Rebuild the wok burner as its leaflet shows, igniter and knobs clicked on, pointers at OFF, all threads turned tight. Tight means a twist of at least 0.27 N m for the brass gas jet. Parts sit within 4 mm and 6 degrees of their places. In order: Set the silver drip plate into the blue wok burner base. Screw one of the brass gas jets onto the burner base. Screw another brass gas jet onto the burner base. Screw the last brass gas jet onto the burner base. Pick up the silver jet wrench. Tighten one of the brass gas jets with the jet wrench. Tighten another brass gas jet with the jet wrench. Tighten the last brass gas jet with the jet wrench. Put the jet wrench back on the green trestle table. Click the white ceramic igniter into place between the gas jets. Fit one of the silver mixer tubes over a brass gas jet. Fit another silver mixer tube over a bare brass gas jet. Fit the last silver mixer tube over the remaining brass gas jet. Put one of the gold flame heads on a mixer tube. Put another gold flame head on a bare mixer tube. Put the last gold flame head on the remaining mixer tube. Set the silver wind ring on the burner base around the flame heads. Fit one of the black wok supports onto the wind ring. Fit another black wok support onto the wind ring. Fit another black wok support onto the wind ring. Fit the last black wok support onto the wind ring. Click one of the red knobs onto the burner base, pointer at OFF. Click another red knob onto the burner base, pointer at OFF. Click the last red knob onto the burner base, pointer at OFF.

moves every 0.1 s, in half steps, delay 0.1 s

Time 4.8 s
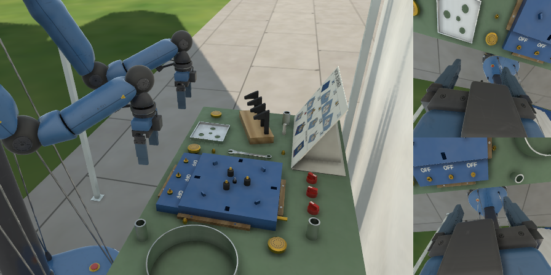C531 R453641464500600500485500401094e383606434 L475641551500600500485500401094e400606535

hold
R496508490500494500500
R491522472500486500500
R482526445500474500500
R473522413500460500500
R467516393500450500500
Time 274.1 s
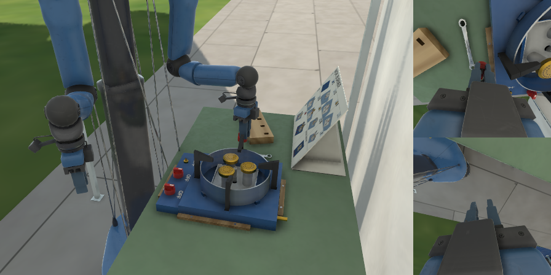C531 R411648433500600499527499404024e394612508 L524664525501600501449501414010e464609582

L384510490499480501500
L392510479499480501500
L398512469499482501500
L401516460499482501500
L403518451499480504500
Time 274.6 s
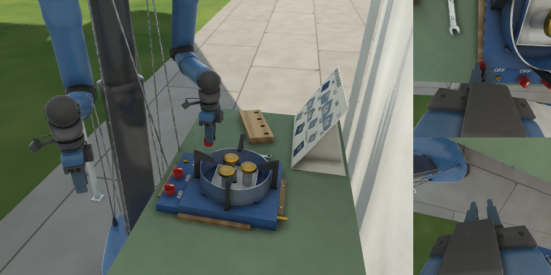C531 R411648433500600499527499404024e394612508 L496667522501600501464501407010e473605598

L422520455499484504500
L445524465500490503500
L468518479499494501500
hold
L499500499
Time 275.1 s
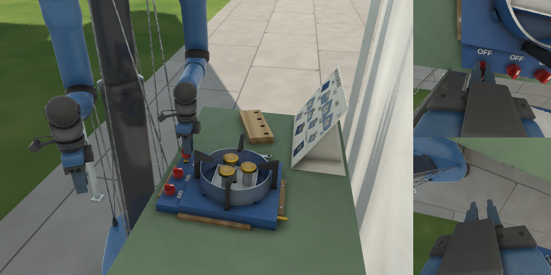C531 R411648433500600499527499404024e394612508 L478672512500600500476500403010e487608591

L500500500
hold
L500504497
L500508497
L501514499
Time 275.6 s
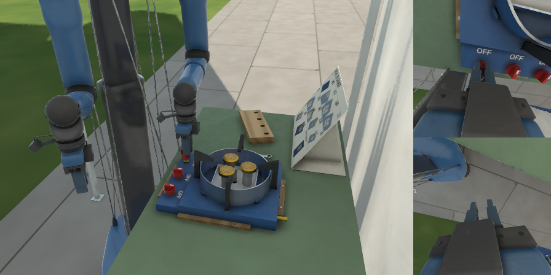C531 R412648433500600499527499404024e394612508 L478673512500600500476500403010e486608591

L500518500
L500518500
L501514501
L500514500
L500520500
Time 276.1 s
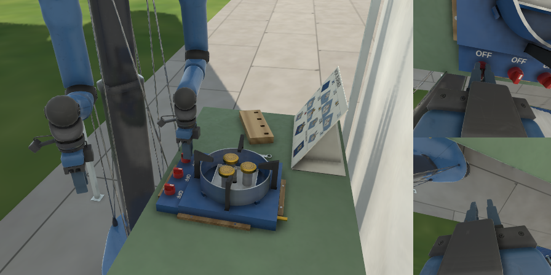C531 R412648433500600499527499404024e394612508 L478677512500600500476500403010e486608591

L500524500
hold
L501518501
L501508501
L501502501
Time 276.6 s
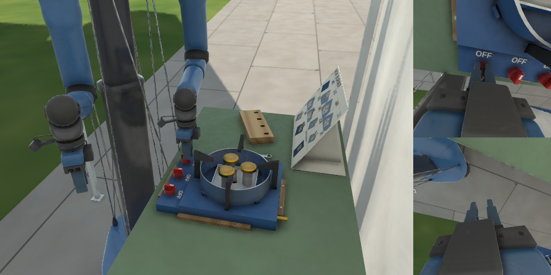C531 R411648434500600499527499404024e394612508 L478677512500600500476500403010e486608590

L500498500
L500496500
hold
hold
hold
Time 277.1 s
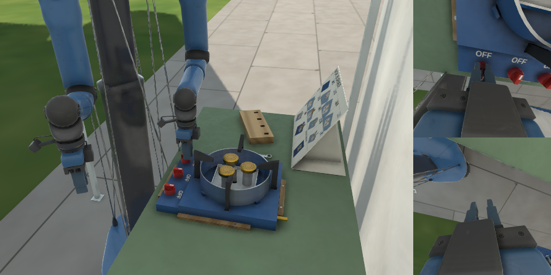C531 R411648433500600499527499404024e394612508 L478677512500600500476500403010e486608591

L500500500
hold
hold
hold
L500500500500500500513
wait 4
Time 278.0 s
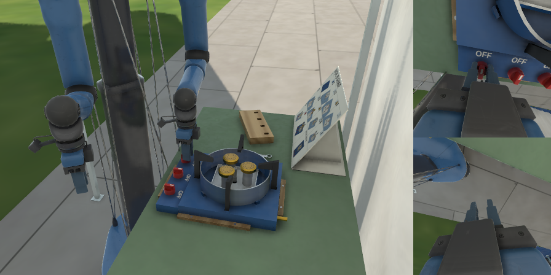C531 R412648433500600499527499404024e394612508 L478677512500600500476500403023e486608591

hold
L503476503500498500500
L509450505500494500536
L528434517500480500500
L549424532501464501500
L565426544503452500500
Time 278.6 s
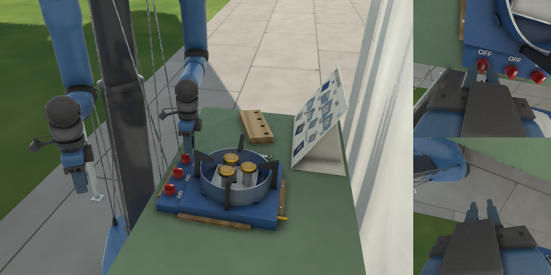C531 R412648433500600499527499404024e394612508 L481668513500600499484499401023e485607594

L576434551501444499500
L580442552501442499500
L578450551501444499500
L561468540501454499500
L542484528501468499500
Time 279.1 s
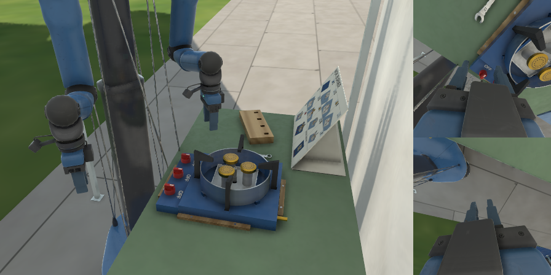C531 R411648433500600499527499404024e394612508 L503649528499600500538500407059e463604596

L525494515501484499500
L509498505
hold
hold
hold
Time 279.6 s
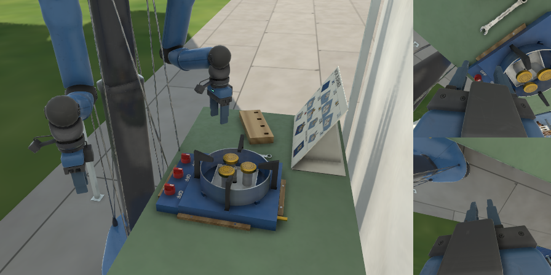C531 R412648433500600499527499404024e394612508 L507648530500600500547500412059e461604594

hold
hold
hold
hold
hold
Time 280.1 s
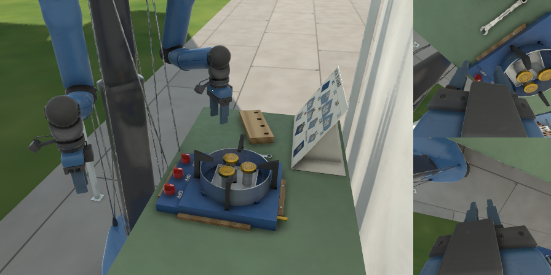C531 R411648433500600499527499404024e394612508 L507648530500600500547500412059e461604594

hold
hold
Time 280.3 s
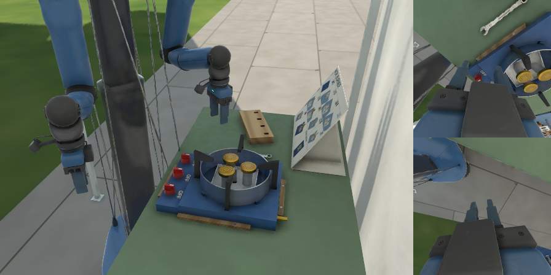C531 R412648433500600499527499404024e394612508 L507648530500600500547500412059e461604594

hold
L500500500
done
